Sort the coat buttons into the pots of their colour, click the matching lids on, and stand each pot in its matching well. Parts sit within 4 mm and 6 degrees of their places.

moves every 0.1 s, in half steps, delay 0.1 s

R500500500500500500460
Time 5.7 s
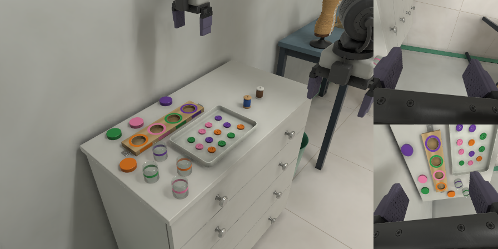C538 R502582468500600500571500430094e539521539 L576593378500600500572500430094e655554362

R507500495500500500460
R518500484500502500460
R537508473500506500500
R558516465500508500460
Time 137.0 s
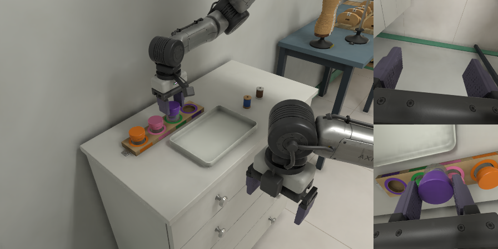C538 R485631439500600500428500431048e536582504 L539625341500600500572500430094e619586325

R539500598e555452578
R535502592
R529512575
R521524554
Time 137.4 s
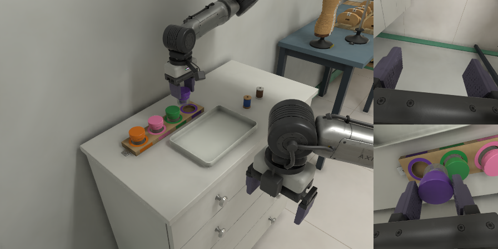C538 R494631460500600500428500431048e548573520 L539625341500600500572500430094e619586325

R511536529
R505540511
R500538502
R500530500
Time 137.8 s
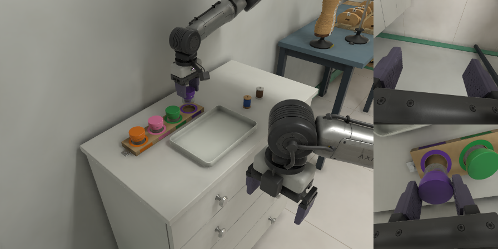C538 R497637467500600500427500431048e554572523 L539625341500600500572500430094e619586325

R500516500
hold
hold
R500508498
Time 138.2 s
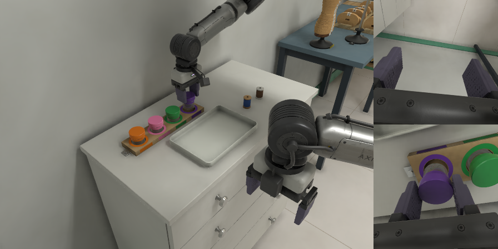C538 R497641467500600500428500431048e554573522 L539625341500600500572500430094e619586325

R500514498
R500516498
R500516498
R498516500
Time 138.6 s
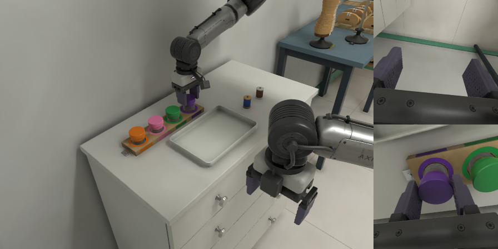C538 R497644467500600500428500431048e554574521 L539625341500600500572500430094e619586325

R500514500
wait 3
R500502500500500500510
hold
hold
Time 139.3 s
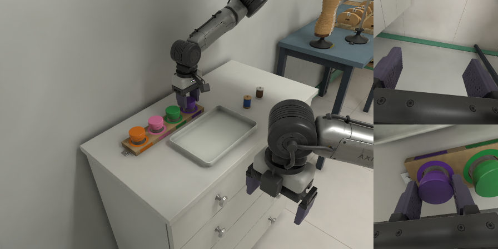C538 R497646467500600500428500431048e554575520 L539625341500600500572500430094e619586325

hold
R500500500
hold
R500490500
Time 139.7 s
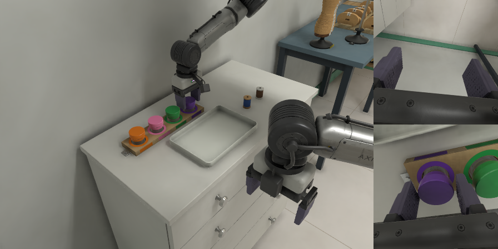C538 R497647467500600500428500431058e554575520 L539625341500600500572500430094e619586325

R500478500
R502458498
R509438491e496478520
R520430480e496478518
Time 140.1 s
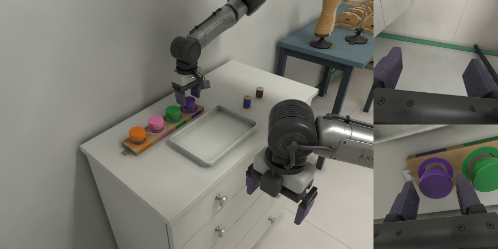C538 R497642467500600500428500431058e554574521 L539625341500600500572500430094e619586325

R533436469
R535452465
R529468473
R516482483
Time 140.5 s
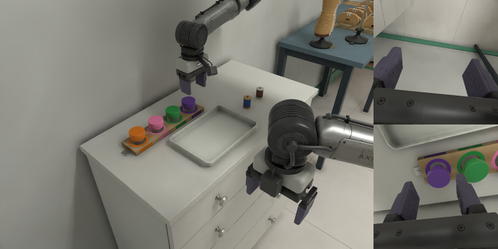C538 R502629461500600500428500431058e555571524 L539625341500600500572500430094e619586325

hold
R502500498
hold
hold
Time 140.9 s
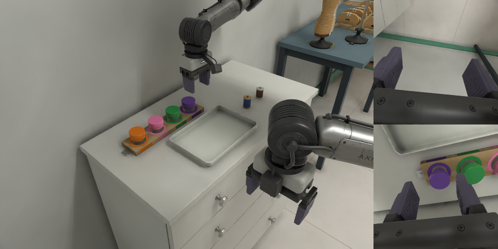C538 R505627459500600500428500431058e555571523 L539625341500600500572500430094e619586325

hold
hold
hold
hold
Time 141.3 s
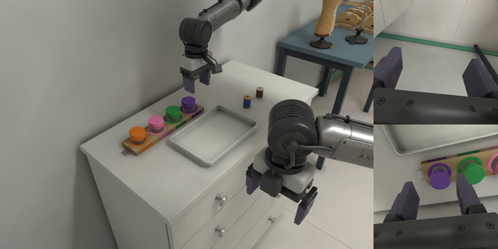C538 R505627459500600500428500431058e555571523 L539625341500600500572500430094e619586325

hold
hold
hold
hold
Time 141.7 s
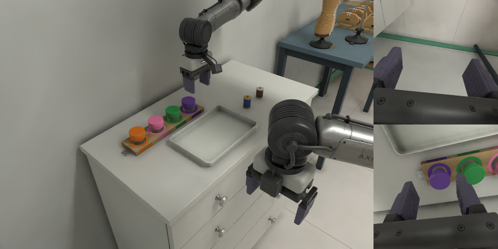C538 R505627459500600500428500431058e555571523 L539625341500600500572500430094e619586325

done
